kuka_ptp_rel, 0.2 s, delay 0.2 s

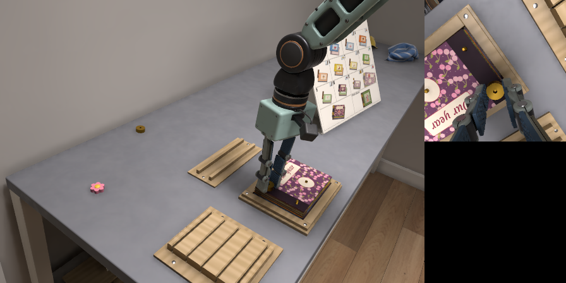R joints -8 27 -9 120 8 34 14, 445 4 57, 0 1 -100, 35 94 1, 23. Torso joints 327. Camera 223 599 519, 45 -72 -53, -80 -59 11

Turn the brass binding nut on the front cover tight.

PTP_REL {A1 -5.30, A2 1.09, A3 -6.12, A4 -0.31, A5 4.62, A6 1.01, A7 20.74}
GRIP(0.0)
